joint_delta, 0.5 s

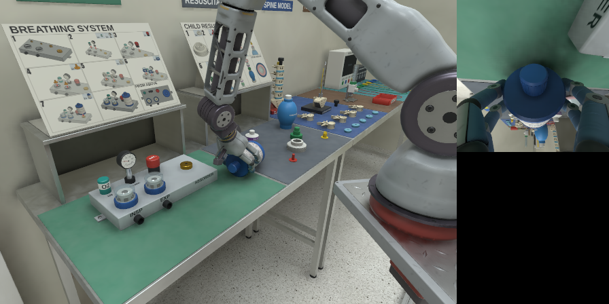R joints 44 47 118 -73 36 64, 479 -442 48, -36 -44 -82, 77 -64 1, 82, tips 18 -47 147, 18 51 146, -18 51 147, -18 -46 146. Torso joints 508. Base. Camera 633 385 472, -12 -90 -42, -99 13 0

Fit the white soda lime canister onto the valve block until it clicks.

R500500500500500500478t500543488i500438479m500439480r500560477 B500500500
